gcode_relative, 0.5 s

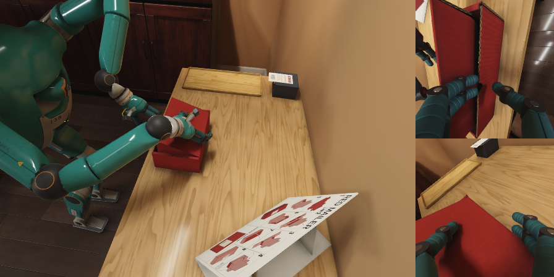R 680 6 881, 35 72 -60, 74 -61 -29, 89, tips 0 -53 145, 12 53 147, -12 53 147. L 524 -13 866, 60 0 -80, -80 -1 -60, 22, tips 0 21 145, 12 -18 146, -12 -18 147. Base. Camera 793 -617 1499, -8 67 -73, 99 15 3

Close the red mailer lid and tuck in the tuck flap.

T1 G91 G1 X-2.3 Y1.8 Z-7.3 A-1.5 B-10.3 C-1.2 S91.0
T1 M100 (thumb) 0.0 -1.2 0.7
T2 G91 G1 X-33.8 Y25.8 Z34.3 A-0.1 B0.5 C-0.2 S24.8
T2 M100 (index) 0.0 1.5 -1.0
T2 M100 (middle) 0.0 1.2 -0.5
